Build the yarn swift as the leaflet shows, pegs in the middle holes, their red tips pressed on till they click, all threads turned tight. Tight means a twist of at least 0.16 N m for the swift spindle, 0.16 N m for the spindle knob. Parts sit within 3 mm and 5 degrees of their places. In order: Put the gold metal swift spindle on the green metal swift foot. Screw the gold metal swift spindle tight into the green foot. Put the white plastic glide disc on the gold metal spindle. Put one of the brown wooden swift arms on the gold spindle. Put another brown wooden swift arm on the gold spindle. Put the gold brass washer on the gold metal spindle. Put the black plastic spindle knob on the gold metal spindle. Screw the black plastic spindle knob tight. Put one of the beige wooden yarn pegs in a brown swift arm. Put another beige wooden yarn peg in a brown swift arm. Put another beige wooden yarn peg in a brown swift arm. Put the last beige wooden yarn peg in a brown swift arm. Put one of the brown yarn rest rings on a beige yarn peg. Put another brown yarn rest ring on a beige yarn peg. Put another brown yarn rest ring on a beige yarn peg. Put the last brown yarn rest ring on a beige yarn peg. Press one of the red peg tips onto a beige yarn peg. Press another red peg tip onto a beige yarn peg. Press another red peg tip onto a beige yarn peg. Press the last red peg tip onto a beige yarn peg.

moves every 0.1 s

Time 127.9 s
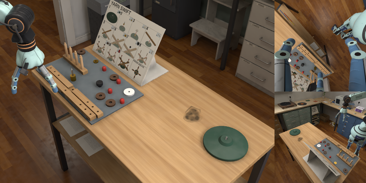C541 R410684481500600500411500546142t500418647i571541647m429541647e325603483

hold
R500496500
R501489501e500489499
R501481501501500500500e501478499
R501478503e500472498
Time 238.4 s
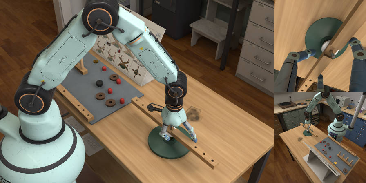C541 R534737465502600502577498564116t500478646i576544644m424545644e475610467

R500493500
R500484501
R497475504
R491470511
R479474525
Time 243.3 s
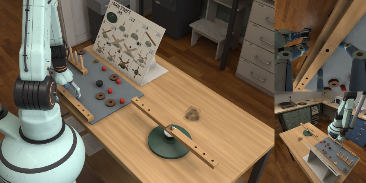C541 R416751539500600500577500564095t500458648i554531646m446531647e419604516

Rt500523497
Rt500525495
Rt500521495
Rt500520494
Rt500520492
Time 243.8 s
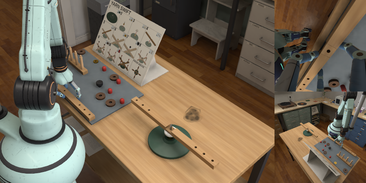C541 R416751539500600500577500564074t500489644i554532646m446532647e419604516

Rt500518493
Rt500517493
Rt500517493
Rt500519490
R500499500i499492501m501492501
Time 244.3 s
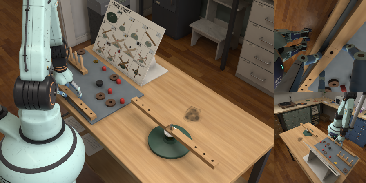C541 R416751539500600500577500564074t500499644i554539646m446540646e419605516

R500493500t500516490m501490501
R501485500
R504475499
R511467498
R528467495
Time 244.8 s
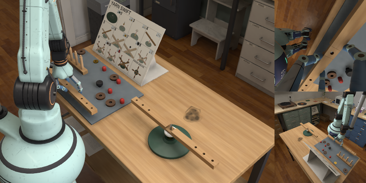C541 R418740539500600500577500564074t500500644i554540646m446540646e420598505

R545472492
R556479489
R560484486
R561488483
R562490480
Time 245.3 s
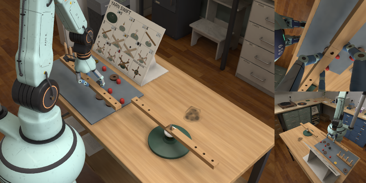C541 R444730534499600500577501564074t500500644i554540646m446540646e429593491

R561491476500501499500
R559490474500504499500
R558490470499511498500
R557490468499518498500
R555491465499526498500
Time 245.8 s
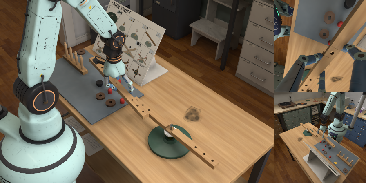C541 R479724518499600501586500551074t500500644i554540646m446540646e437593484

R553491462499532498500
R551491460499535498500
R549490457499537498500
R547491455499537498500
R545492453499537498500
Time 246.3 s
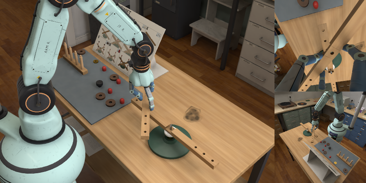C541 R507719496501600500599499489074t500500644i554540646m446540646e447595478

R542496452498537499500
R538501453498536499500
R530509461498533499500
R521515471499529499500
R512515484499521498500
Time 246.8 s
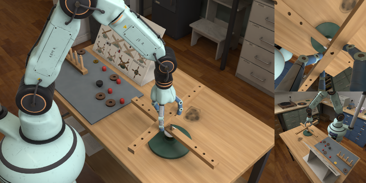C541 R525721473500600498573499432074t500500644i554540646m446540646e460600472

R505511493499513499500
R501506498499506499500
R500503500
R500501500
hold
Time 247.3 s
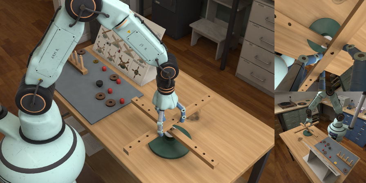C541 R526724472501600497564497423074t500500644i554540646m446540646e463602471

hold
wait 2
R498503502
R496507504501500500500
R497511503
R499513501
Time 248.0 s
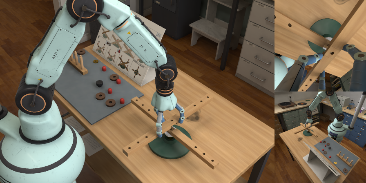C541 R525727473501600498565498424074t500500643i554540646m446540646e464602472

R500510500
R500506500
hold
R500501500
R500500500
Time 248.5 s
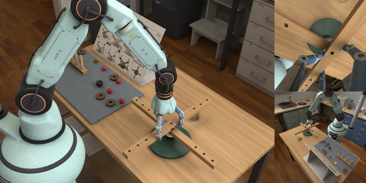C541 R525731473501600498565498424074t500500644i554540646m446540646e466604472

hold
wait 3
R500502500
R500504500501501500500
hold
hold
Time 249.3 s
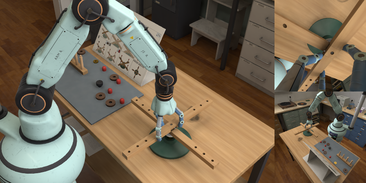C541 R525732473501600499564499423074t500500643i554540646m446540646e467604472

R500500500
hold
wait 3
R500501500500499499500
R500503500499499499500
R500503500
